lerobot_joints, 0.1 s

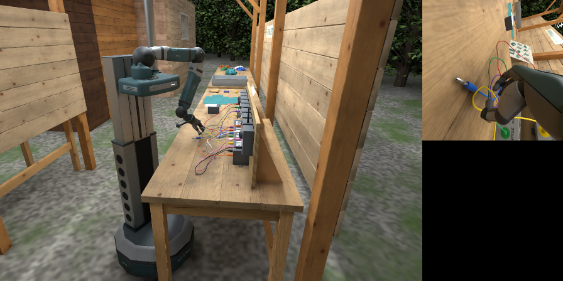R joints -73 84 122 -76 -49, 183 350 882, 54 20 -82, -35 94 0, 14, tips 18 27 106, 18 67 107, 6 44 74. Torso joints 915. Base. Camera 1138 -913 1509, -53 75 -39, 82 58 1
{"j1.pos": -73.0, "j2.pos": 84.3, "j3.pos": 122.5, "j4.pos": -76.1, "j5.pos": -49.3, "grip.pos": 14, "thumb_x.pos": 17.7, "thumb_y.pos": 26.9, "thumb_z.pos": 106.3, "index_x.pos": 17.5, "index_y.pos": 67.1, "index_z.pos": 107.5, "middle_x.pos": 6.4, "middle_y.pos": 44.0, "middle_z.pos": 73.9, "t1.pos": 914.7, "forward.pos": 0.0, "left.pos": 0.0, "turn_left.pos": 0.0}

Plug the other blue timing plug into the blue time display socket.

{"j1.pos": -74.4, "j2.pos": 87.4, "j3.pos": 120.5, "j4.pos": -77.2, "j5.pos": -49.4, "grip.pos": 14, "thumb_x.pos": 17.7, "thumb_y.pos": 27.2, "thumb_z.pos": 106.3, "index_x.pos": 17.5, "index_y.pos": 67.3, "index_z.pos": 107.4, "middle_x.pos": 6.3, "middle_y.pos": 44.0, "middle_z.pos": 73.8, "t1.pos": 914.6, "forward.pos": 0.0, "left.pos": 0.0, "turn_left.pos": 0.0}
